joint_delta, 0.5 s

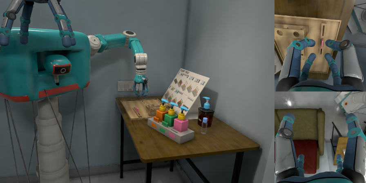R joints 110 63 -83 71 -68 106 123, 513 -319 1216, 0 0 -100, 0 100 0, 126, tips 0 -73 123, 72 0 123, 0 72 123, -72 0 123. L joints 41 99 -59 130 -98 69 -38, 307 429 903, 2 5 -100, 11 -99 -5, 35, tips 0 25 123, 24 0 124, 0 -24 123, -24 0 123. Torso joints 460. Base. Camera 895 -562 1222, -51 82 -26, 84 53 3

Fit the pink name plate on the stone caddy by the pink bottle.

R500501500501500499500500 L388536442486435349414499t500500500i500500500m500500500r499500501 B500500500
